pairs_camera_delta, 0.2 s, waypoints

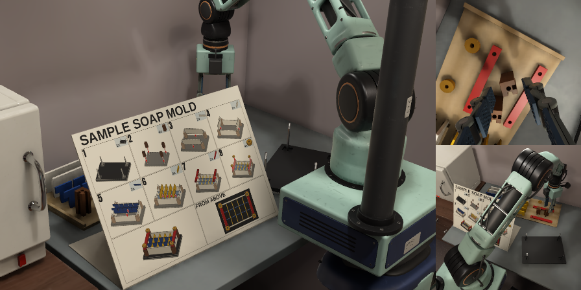R -11 -80 1783, -3 90 43, 100 1 3, 44. Base. Camera 796, 3 -90 -43

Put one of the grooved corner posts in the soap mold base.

position x=-1 y=+17 z=+7 rotation rx=-0.1 ry=+0.5 rz=+0.2
